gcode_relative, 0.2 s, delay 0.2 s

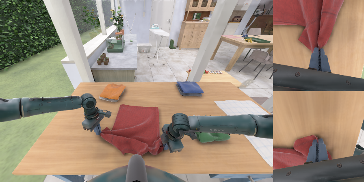R 337 -151 836, 0 9 -100, -99 -16 -1, 3. L 408 214 850, -18 -5 -98, -94 31 16, 3. Base. Head 0 39. Camera 115 0 1385, 78 0 -63, 0 -100 0

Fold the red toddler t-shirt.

T1 G91 G1 X2.4 Y-8.8 Z5.3 A-0.4 B0.0 C1.8 S2.2
T2 G91 G1 X-1.0 Y-1.7 Z1.2 A0.0 B-1.3 C-1.2 S2.2
